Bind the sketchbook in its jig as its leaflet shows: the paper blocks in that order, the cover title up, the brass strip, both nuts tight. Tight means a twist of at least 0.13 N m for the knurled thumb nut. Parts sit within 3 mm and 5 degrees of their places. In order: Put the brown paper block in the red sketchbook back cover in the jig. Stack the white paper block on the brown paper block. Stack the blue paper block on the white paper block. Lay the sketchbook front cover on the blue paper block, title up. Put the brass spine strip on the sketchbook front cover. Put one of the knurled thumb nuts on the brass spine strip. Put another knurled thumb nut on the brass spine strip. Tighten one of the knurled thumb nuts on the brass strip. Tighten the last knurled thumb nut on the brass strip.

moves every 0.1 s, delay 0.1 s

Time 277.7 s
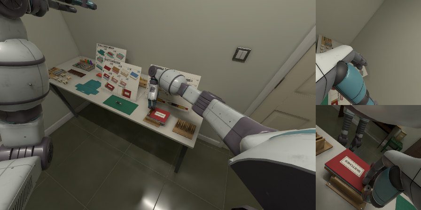C545 R491665410501600500466500406015t522539653i533575654m509575654e559601349 L429513387558530575580495440119t521514652i530370654m506370654e392599288 E478546

R502500499501548500500t501508498i499497499m500497499e548523477
R502499500501551501500t502518494i499493497m499493496
R501499500501551502500t503522492i498491496m499490495
R500499499501551502500t502518494i499492497m499491496
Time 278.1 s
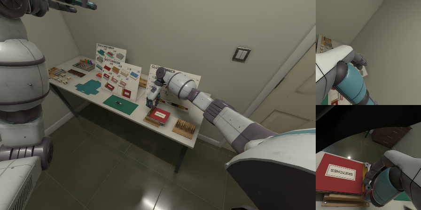C545 R491665410502600500419502441011t521542652i533573654m509574654e575609341 L429513387558530575580495440119t521514652i530370654m506370654e391599288 E478546

R500499499501550502500i499491497m499490496
R500499499501549502500t502518494i499490497
R499499498501549502500i498491497e521527463
R499499499502549501500t502516495i498492498m500492497e510531463
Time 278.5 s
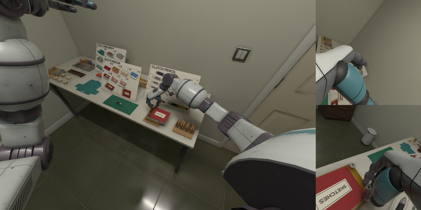C545 R491666409502600499400502506009t522543652i534572653m508572653e591617329 L429513387558530575580495440119t521514652i530370654m506370654e391600288 E478546

R499499499502549501500t501515495
R499499499502548500500t501514496i499493498m500493497
R499499499502549500500t501512496e481530473
R498499499502550500500t501511497i499494498m500494498
